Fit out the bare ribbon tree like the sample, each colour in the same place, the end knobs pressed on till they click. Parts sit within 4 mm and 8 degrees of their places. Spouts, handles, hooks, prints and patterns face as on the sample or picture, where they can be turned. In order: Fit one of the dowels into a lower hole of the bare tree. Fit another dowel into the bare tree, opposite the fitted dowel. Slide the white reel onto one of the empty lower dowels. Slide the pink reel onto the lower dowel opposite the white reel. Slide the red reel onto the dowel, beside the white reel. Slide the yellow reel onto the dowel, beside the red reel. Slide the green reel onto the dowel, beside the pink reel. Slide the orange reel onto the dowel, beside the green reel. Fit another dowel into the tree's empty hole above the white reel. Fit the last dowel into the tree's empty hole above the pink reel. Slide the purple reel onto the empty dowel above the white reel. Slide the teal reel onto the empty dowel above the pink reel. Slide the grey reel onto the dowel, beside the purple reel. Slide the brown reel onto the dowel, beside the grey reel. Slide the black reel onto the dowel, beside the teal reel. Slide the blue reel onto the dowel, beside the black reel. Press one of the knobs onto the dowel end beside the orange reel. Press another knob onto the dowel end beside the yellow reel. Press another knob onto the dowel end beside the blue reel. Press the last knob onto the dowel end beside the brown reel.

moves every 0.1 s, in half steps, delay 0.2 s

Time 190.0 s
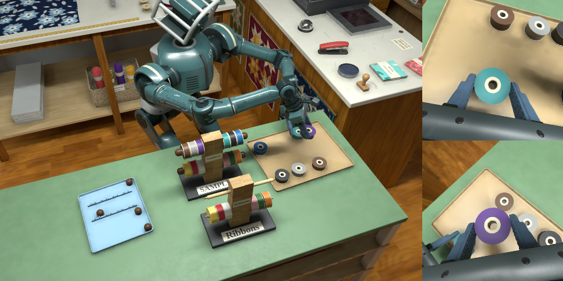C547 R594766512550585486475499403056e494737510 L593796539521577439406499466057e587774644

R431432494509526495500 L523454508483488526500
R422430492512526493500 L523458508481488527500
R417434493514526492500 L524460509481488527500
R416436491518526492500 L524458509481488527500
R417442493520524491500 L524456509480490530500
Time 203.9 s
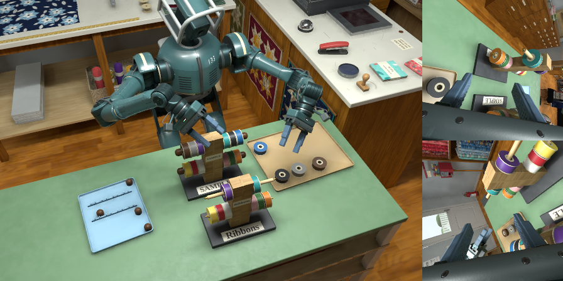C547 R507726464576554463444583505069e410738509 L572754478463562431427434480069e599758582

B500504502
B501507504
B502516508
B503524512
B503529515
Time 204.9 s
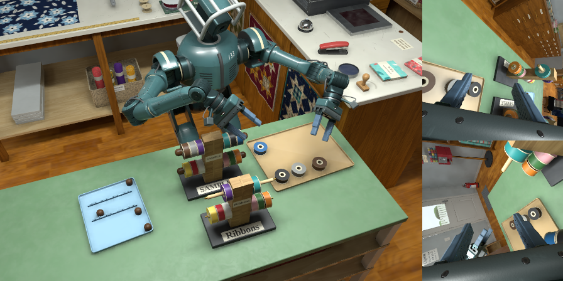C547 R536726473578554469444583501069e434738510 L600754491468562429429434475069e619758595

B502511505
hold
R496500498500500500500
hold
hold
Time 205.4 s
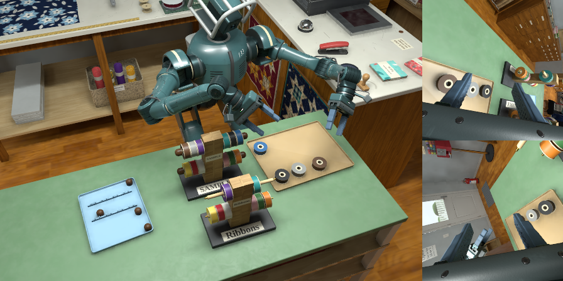C547 R548726477579554471444583500069e445738512 L611754497470562428430434473069e628758602

hold
hold
R511506503498500504500
R525514507496500509500
R541528511494502517500
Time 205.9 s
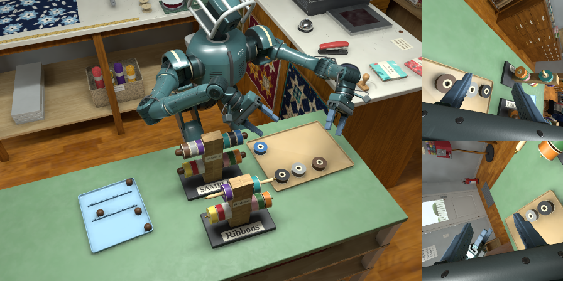C547 R548726477579554471443582499069e446737511 L611754497470562428430434473069e627758602

R553542515491504524500
R559552519488504528500
R559558519488502530500
R553566520486502531500 L501502502
R546570520483502531500 L500504504499502498500
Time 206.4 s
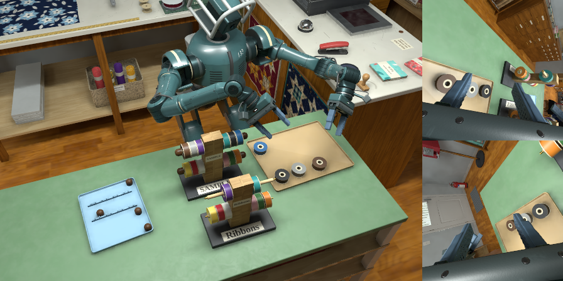C547 R561736481566566465428570495069e461733511 L611754497470562428430434473069e628758602

R537574520483502531500 L503510512498504492500
R532578519483502531500 L503518521498508485500
R526582517485500530500 L504526528500512479500
R523584516485498530500 L504528528501514478500
R522584517485496530500 L505522520502512483500
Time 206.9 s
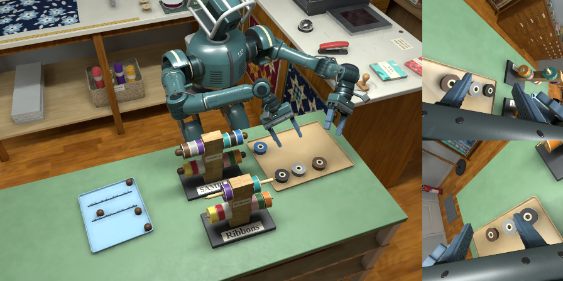C547 R572756486545576453411545487069e476733513 L611757500471564428424440477069e629760606

R522586517483496531500 L503514512500508488500
R524584518484494528500
R530582520486490527500 L500502500501500497500
R537576520486488524500
R542564520487488521500
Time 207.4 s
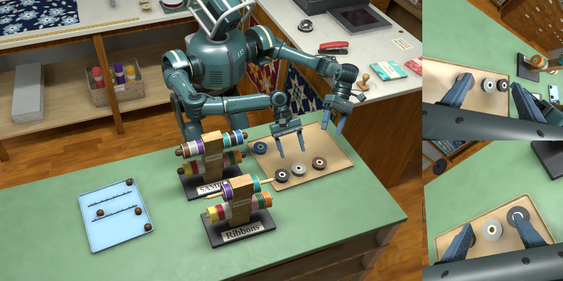C547 R578778490526578443404517479069e491738517 L612761504474567431416449483069e631760608

R535546517491490517500
R524526509496494509500
R511512503498496504500
hold
R501500502
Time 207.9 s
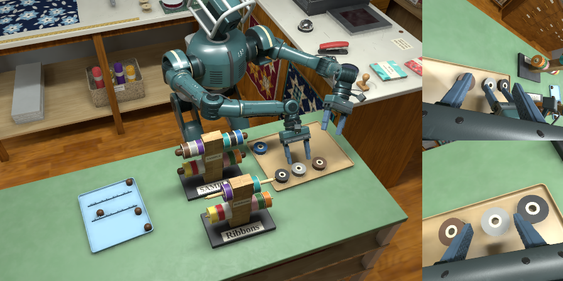C547 R587791494519577439405500470069e502743522 L612761504474567431416449482069e630760608

hold
R500500500500500500495
R500504496
R498508489502500499500
R498516485502498499500
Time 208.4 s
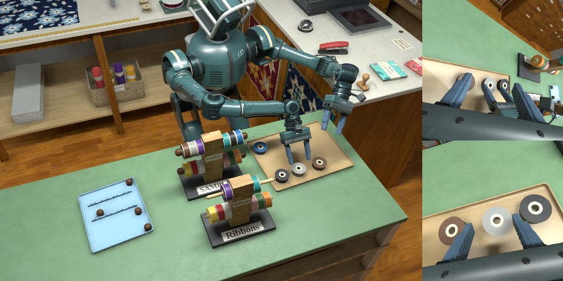C547 R587792494519576438405500469064e502743522 L612761504474567431416449482069e630760608

R497522483
R497526488
R499526494e500506500
R501520497
R502512499
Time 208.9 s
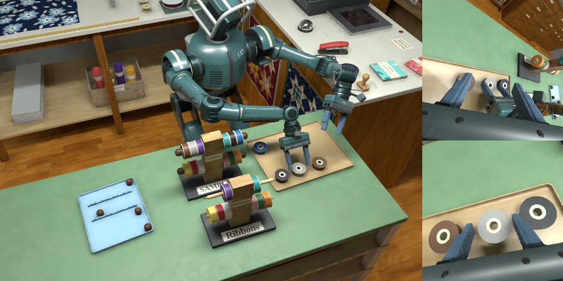C547 R586797491520577439405500469064e501745521 L612761504474567431416449482069e630760608

R500506500
hold
R500500500500500500485
R500500500
hold
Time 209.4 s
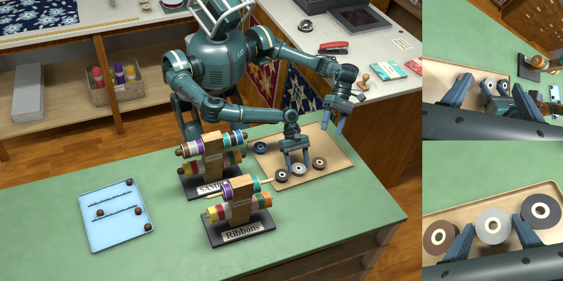C547 R586799490520577439405500469064e501746522 L612761504474567431416449482069e630760608

hold
hold
R500494500
R500488500
R497470499 L504502500
R496454498503500501500 L510506501501502497500
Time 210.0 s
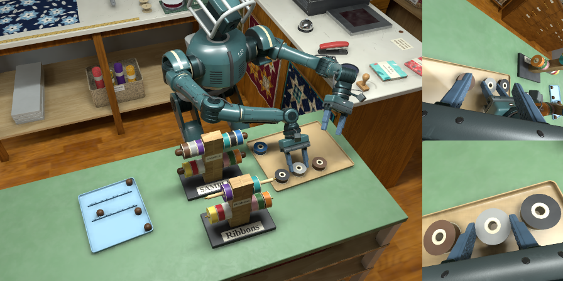C547 R586798490520577439405500469056e501746522 L612761504474567431416449482069e630760608

R491436492510502501500 L521514500499506491500
R485426486519506501500 L527522498500510484500
R473418477525506499500 L515534494501514478500
R463416473530506499500 L495542491503516473500
R450418466530504496500 L466544490503518473500
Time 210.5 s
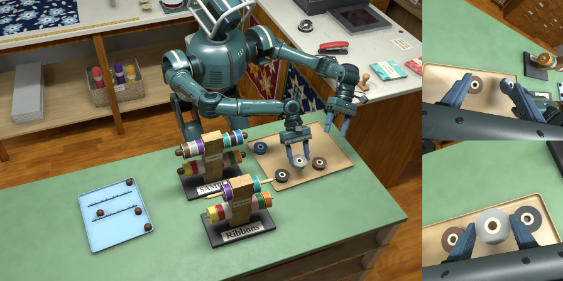C547 R583781488519584449404504472056e498738521 L617766504476570433410458488069e630761608

R446424467530502492500 L447536489502516476500
R438428462528502488500 L451528491502510483500
R433434460524500486500 L465518495501506490500
R428438459521500485500 L485508497502504496500
R423444459519500482500 L495502499502502499500
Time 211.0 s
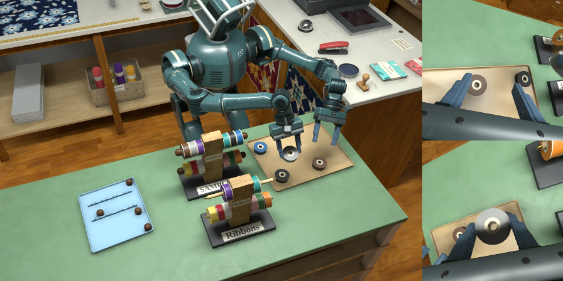C547 R568761478525593472405519476056e486731516 L606774501482575437403476499069e628762604

R420450458519498477500
R418456458516498477500
R417462456515500475500
R415468457513500474500
R415472457511500471500
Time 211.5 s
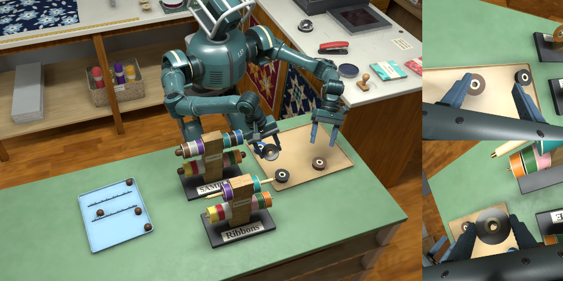C547 R548748468542590486410539479056e470731513 L606774501482576437403477500069e628762604

R415476457510502469500
R416482459509504467500
R417486460507506468500
R420490461506508466500
R421496463506510466500
